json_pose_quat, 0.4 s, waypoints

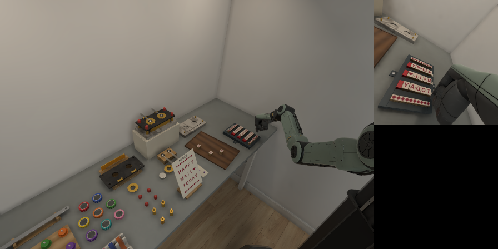R 103 -715 83, 0 0 -100, 48 -88 0, 0, tips 27 52 97, 24 56 148, 8 52 89, -14 48 80. Base. Camera 572 367 931, 1 -79 -62, -100 -6 5
{"arm": {"position": [0.103, -0.715, 0.083], "rotation": [0.001, 0.968, 0.250, -0.002], "gripper": 0.000, "thumb": [0.027, 0.052, 0.097], "index": [0.024, 0.056, 0.148], "middle": [0.008, 0.052, 0.089], "ring": [-0.014, 0.048, 0.080]}, "base": [0.000, 0.000, 0.000]}

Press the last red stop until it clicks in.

{"arm": {"position": [0.110, -0.712, 0.155], "rotation": [-0.001, 0.968, 0.249, -0.002], "thumb": [0.027, 0.053, 0.097], "index": [0.023, 0.058, 0.149], "middle": [0.007, 0.052, 0.090]}}
